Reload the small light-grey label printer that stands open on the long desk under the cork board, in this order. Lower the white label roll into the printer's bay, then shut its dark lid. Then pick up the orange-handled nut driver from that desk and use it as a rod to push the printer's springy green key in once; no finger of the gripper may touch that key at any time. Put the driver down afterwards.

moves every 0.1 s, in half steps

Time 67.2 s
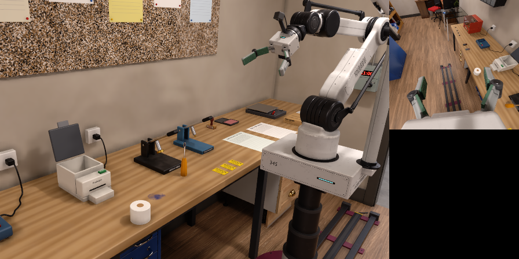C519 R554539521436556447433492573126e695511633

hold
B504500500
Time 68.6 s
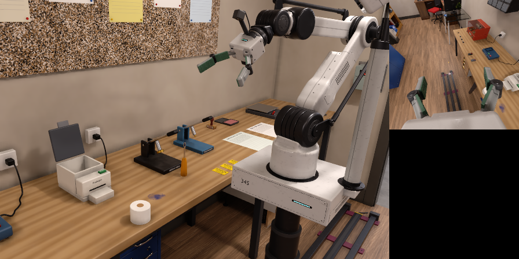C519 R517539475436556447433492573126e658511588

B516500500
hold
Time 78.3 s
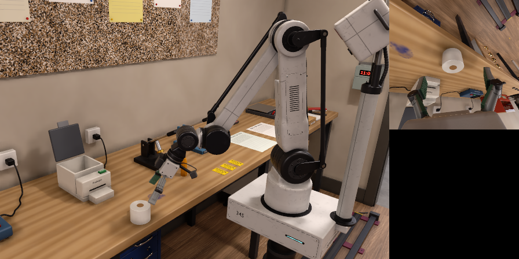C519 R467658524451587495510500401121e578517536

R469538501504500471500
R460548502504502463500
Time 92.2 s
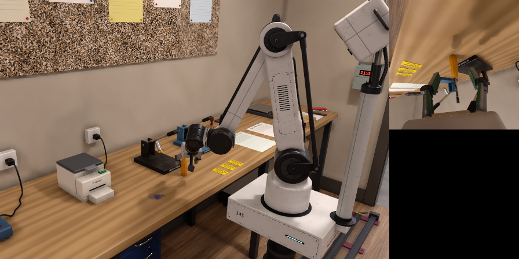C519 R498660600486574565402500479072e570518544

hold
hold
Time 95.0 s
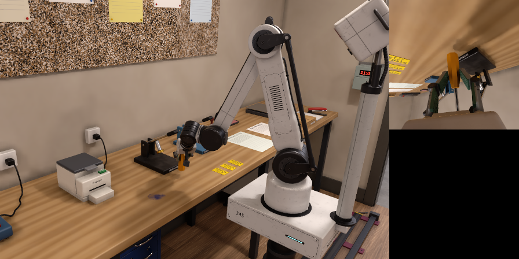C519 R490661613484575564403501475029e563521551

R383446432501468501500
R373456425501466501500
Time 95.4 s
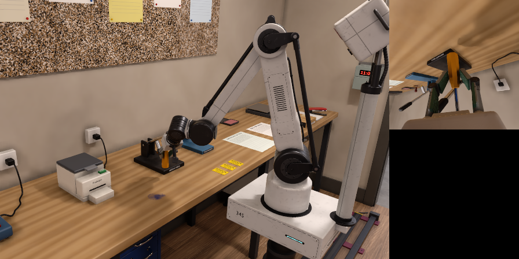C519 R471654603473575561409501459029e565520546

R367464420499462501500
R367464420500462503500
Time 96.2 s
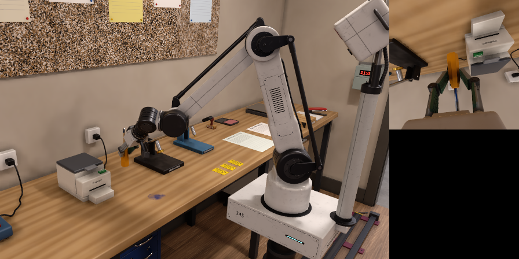C519 R433643580454575548429501430029e558522542

R387476437500468503500
R405492459499476501500
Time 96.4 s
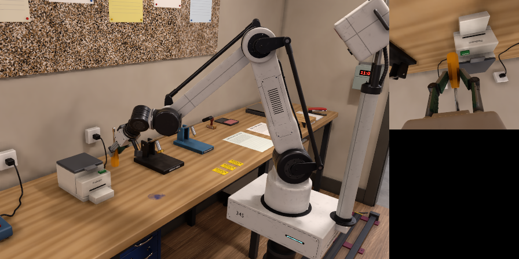C519 R422640574449575543437501423029e555523541

R423506478499484501500
R443520497
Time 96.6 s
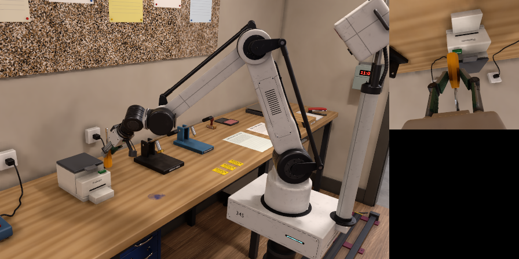C519 R416641572447575540440500420029e551525541

R461524508
R476520511
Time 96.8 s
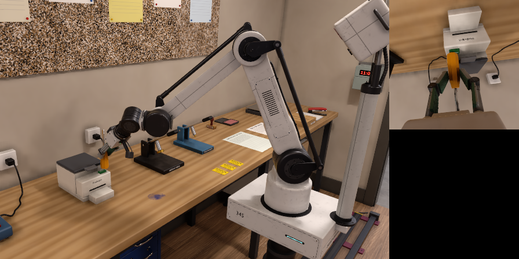C519 R413642573447575540441500420029e548526541

hold
hold
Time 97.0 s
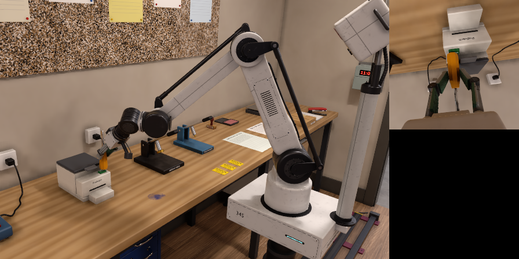C519 R412644574446575539441500419029e546527542

hold
R500500500
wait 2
R501506499
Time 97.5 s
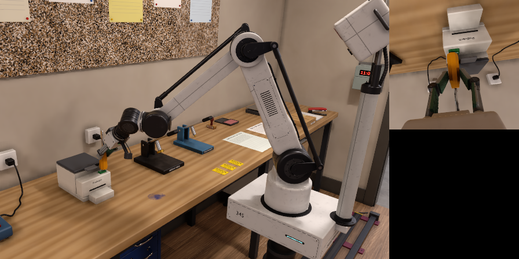C519 R412644574446575539441500419029e545527542

R501514499
R500520500
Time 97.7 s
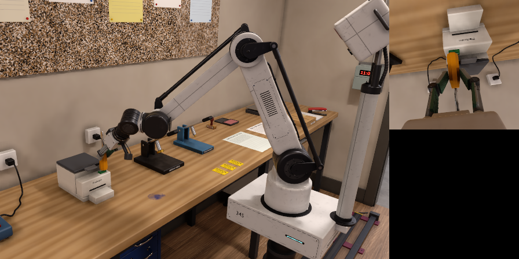C519 R412645574446575539441500419029e545527542

R500520500
R500516500
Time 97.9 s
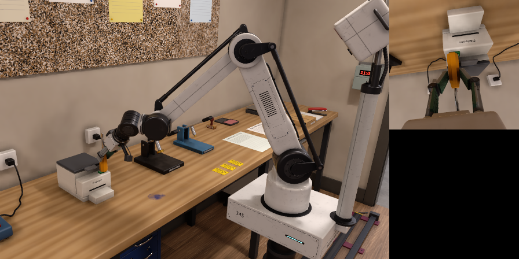C519 R412647574446575539441500419029e544528542

R500512500
R500510500
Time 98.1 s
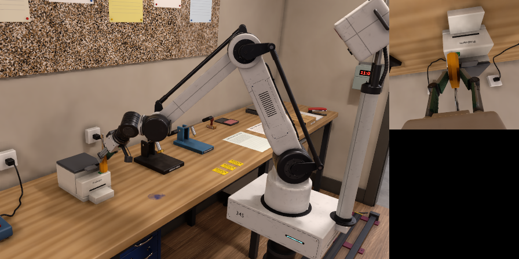C519 R412647574446574540441500419029e543528542

R500506500
R500496500
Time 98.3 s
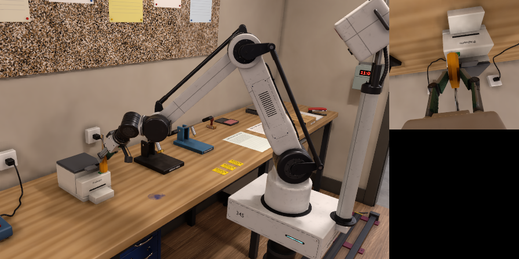C519 R412647574446574540441500419029e543528542

R500484500
R500474500
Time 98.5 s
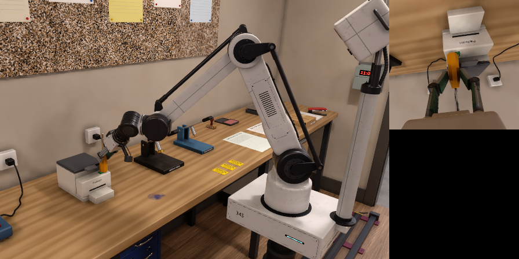C519 R412646574446575539441500419029e544528542

R500470500
R500476500
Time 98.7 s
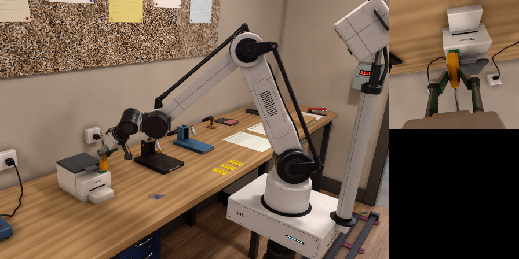C519 R412644574447575539441500419029e545527542

R500486500
hold
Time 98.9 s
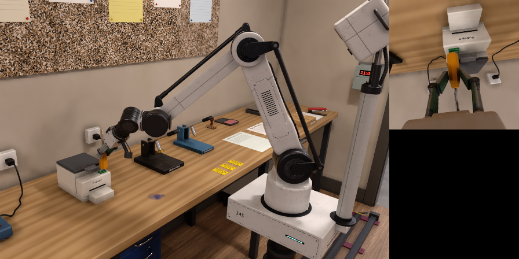C519 R412643574446575539441500419029e546527542

hold
hold
R515488492
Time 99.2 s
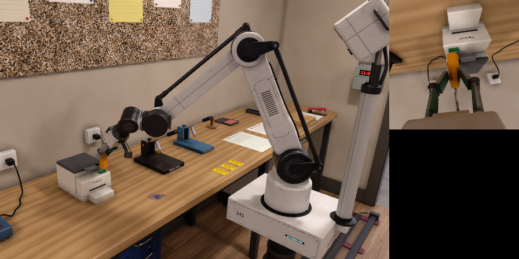C519 R412643574446575539441500419029e546527542

R536478487
R567482501500510500500
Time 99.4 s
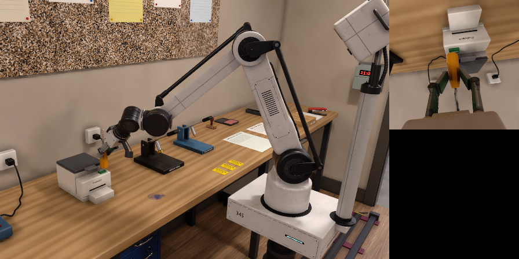C519 R414642573446575539441500419029e548526541

R595496524500520500500
R610514549500528500500
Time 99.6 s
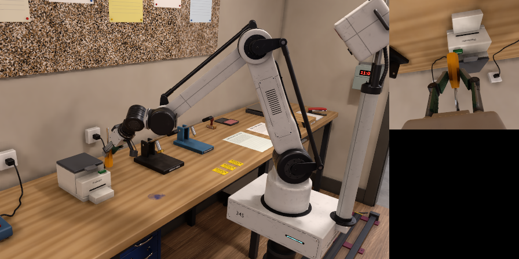C519 R420641573448575541438500422029e553524541

R621524564500532500500
R625530570501534499500
